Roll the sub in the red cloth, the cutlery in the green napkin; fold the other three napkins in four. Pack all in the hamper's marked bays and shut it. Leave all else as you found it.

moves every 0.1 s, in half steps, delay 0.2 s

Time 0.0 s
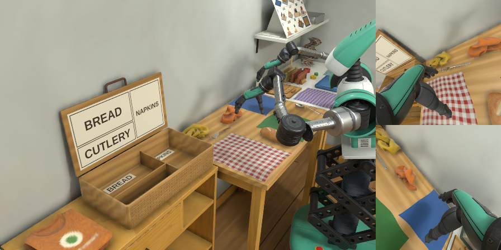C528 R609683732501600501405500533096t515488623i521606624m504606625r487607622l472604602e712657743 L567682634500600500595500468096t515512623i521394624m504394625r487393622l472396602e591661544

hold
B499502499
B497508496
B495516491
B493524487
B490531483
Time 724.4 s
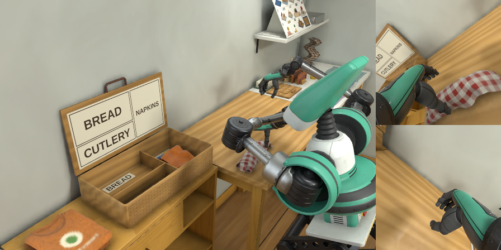C528 R597679672494600505419492558040t515519624i521575625m504575625r488575622l472577609e687665619 L571703600482598511584521450092t515507625i521399625m504399626r488399622l472400605e538653524

L498528502498500496500
L498526500
L498524500500500498500e496520500
L498524500e496528502
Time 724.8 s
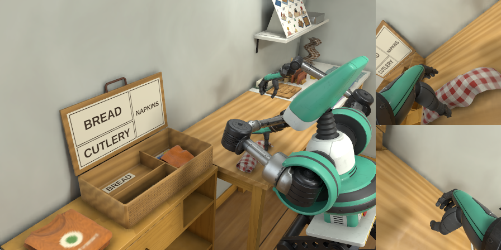C528 R597679672494600505419493558040t515519624i521575625m504575625r488575622l472577609e687665619 L570709601484598509584518449096t515511623i521395624m504395626r488394622l472396602e538657524

L500524500e496532502
L500522500e496528500
L500520500e498526500
L500520498e498528500
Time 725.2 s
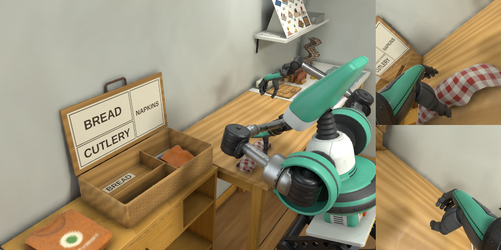C528 R597679672494600504419493558040t515519624i521575625m504575625r488575622l472577609e687666619 L570715601485598509584518449096t515511623i521395624m504395626r488394622l472396602e537662524

L502520498e498530500
L502518500e500526500
L500516500e500524500
L500510500
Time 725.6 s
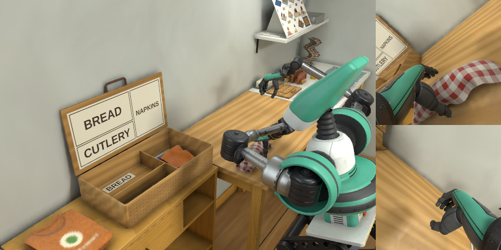C528 R597679672494600505419493558040t515519624i521575625m504575625r488575622l472577609e687665619 L570719601485598509584518449096t515511623i521395624m504395626r488394622l472396602e537668525

hold
hold
hold
Lt500493501i500505501m500502499r500502500l500501501
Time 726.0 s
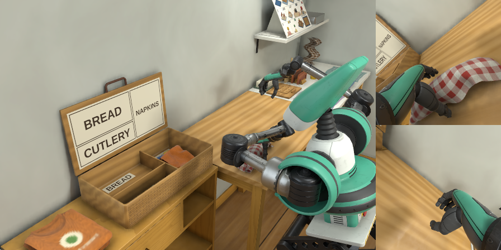C528 R597679672494600505419492558040t515519624i521575625m504575625r488575622l472577609e687665619 L570720601485598509584518449096t515511623i521395625m504395626r488394622l472396602e537670524

Lt500491501i500507501m500504499r500504500l500503502
Lt500492501i500507501m500504500
Lt500494500i500505500m500506500r500504500l500503502
Lt500495500i500504500m500506500r500504500l500503502
Lt500495500i500504500m500505500r500504500l500503502
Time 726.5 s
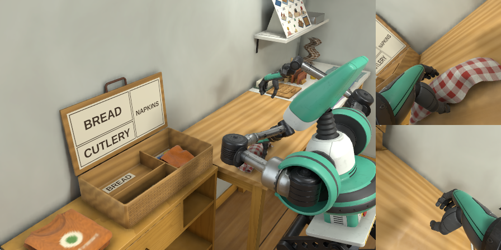C528 R597679672494600505419493558040t515519624i521575625m504575625r488575622l472577609e687665619 L570720601485598509584518449082t515500624i521405626m504401625r488399622l472400605e537670525

Lt500494500i500504500m500505500r500504500l500504502
Lt500494500i500504500m500505500r500504500l500504502
Lt500495500i500504500m500505500r500504500
Lt500496500i500504500m500505500r500504500l500504502
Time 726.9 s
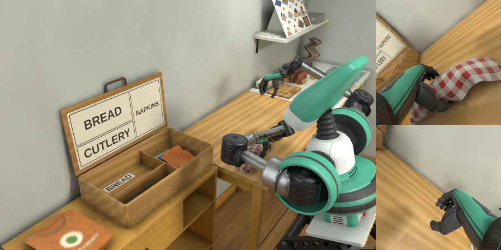C528 R597679672494600505419493558040t515519624i521575625m504575625r488575622l472577609e687665619 L570720601485598509584518449071t515494624i521409626m504407625r488404622l472404607e537670525

Lt500496500i500504500m500505500r500504500l500504502
Lt500496500i500504500m500505500r500504500l500504501
Li500504500m500505500r500504500l501505501
Lt500496500i500504500m500505500r500504500l500504500
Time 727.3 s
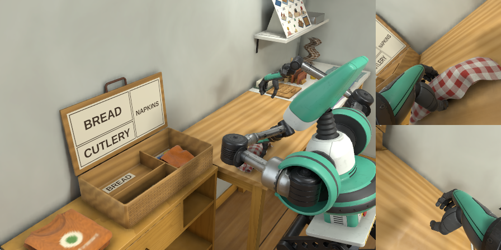C528 R597679672494600505419493558040t515519624i521575625m504575625r488575622l472577609e687665619 L570720601485598509584518449064t515492624i521412626m504414625r488410622l473412610e537670525

Lt501500500i500505500m500505500r500504500l499501499
Lm500505500r500505500l499498499
Lt500499500i500505500m500505500r500504500l499497498
Lt500499500i500505500m500505500r500505500l499496498
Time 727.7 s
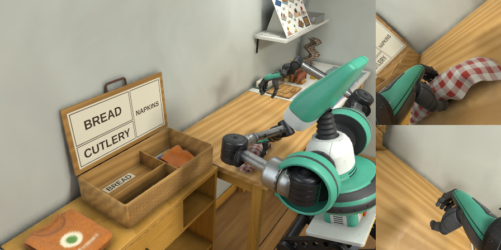C528 R597679672494600505419493558040t515519624i521575625m504575625r488575622l472577609e687665619 L570720601485598509584518449064t515495624i521415625m504417625r488415622l473418611e537670525

Lm500505500r500505500l499495498
Li500505500m500505500r500505500l499492498
Li500505500m500506500r500505500
Lr500505500
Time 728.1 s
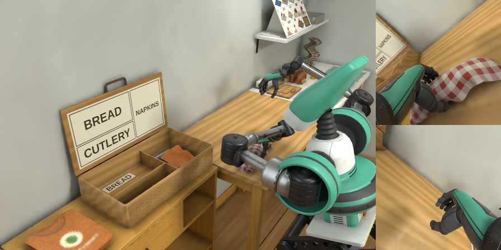C528 R597679672494600505419493558040t515519624i521575625m504575625r488575622l472577609e687665619 L570720601485598509584518449064t515497624i521417626m504419626r488421622l473415610e537670524

Lt500497500i500505499m500506499r500505500
Lm500507499r500506500
Li500505500
Lt499497500m500501499r500506499
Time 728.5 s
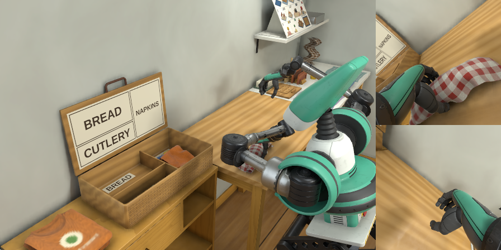C528 R597679672494600505419493558040t515519624i521575625m504575625r488575622l472577609e687665619 L570720601485598509584518449063t516499624i521420625m504422626r488425622l472410609e537670524

Li500505500r500507499
Lr500502499
Li500505500
Lt499494501i500502500r500501499
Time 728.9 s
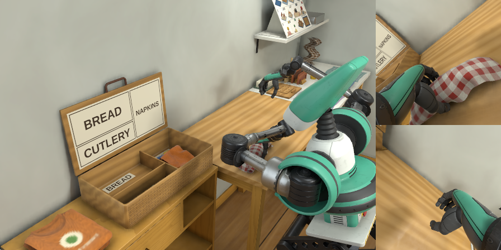C528 R597679672494600505419493558040t515519624i521575625m504575625r488575622l472577609e687665619 L570720601485598509584518449064t516500624i521420625m504422625r487426622l472410609e537670524

Lt499489501i500504500m500502500
hold
Lr500501500
Li500505499
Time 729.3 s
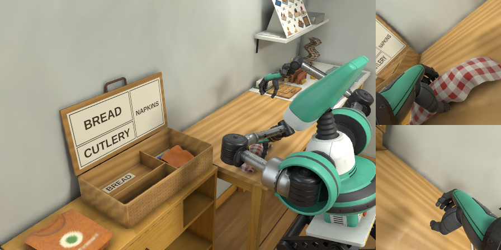C528 R597679672494600505419492558040t515519624i521575625m504575625r488575622l472577609e687665619 L570720601485598509584518449063t516499624i521420626m504422625r487425622l472410609e537670525

hold
hold
hold
hold
hold
